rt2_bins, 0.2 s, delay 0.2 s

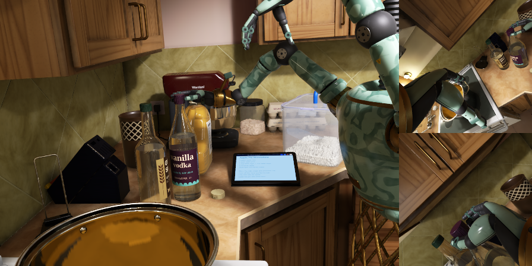R 543 -338 1252, 73 69 4, 69 -73 0, 45, tips 13 10 104, 18 68 106, 3 68 105. L 329 -13 1414, 0 0 -100, -100 0 0, 81, tips 13 10 103, 18 -89 104, 3 -89 105. Camera 514 840 1448, -2 -97 -26, -100 4 -7

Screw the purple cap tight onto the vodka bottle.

0 130 129 128 127 128 156 111 128 128 128 128 128 128 128 128 128 128 128 128 128 128 128 0 128 128 128 128 128 128 128 128 128
